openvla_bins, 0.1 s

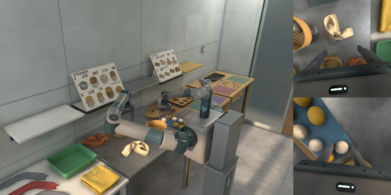R 169 214 2251, -1 92 40, -100 3 -9, 70. L -162 218 1784, -1 92 40, -67 29 -69, 128. Base. Camera 1126, 1 -92 -40

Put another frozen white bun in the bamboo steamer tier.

128 128 128 128 128 128 140 128 128 128 128 128 128 255 128 128 128
